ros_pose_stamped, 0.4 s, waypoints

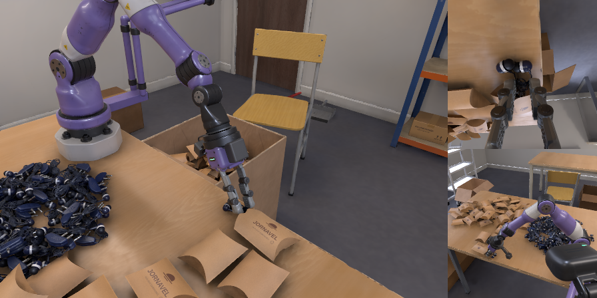R 432 74 774, 49 -7 -87, 13 99 0, 16. Camera 715 -288 1171, -58 63 -52, 73 68 1
pose: {position: {x: 0.4325, y: 0.0744, z: 0.7739}, orientation: {x: 0.063, y: 0.964, z: -0.018, w: 0.257}}
gripper: {position: 0.0162}

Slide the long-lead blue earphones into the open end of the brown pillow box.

pose: {position: {x: 0.4395, y: 0.0722, z: 0.7739}, orientation: {x: 0.050, y: 0.964, z: -0.013, w: 0.261}}
gripper: {position: 0.0312}
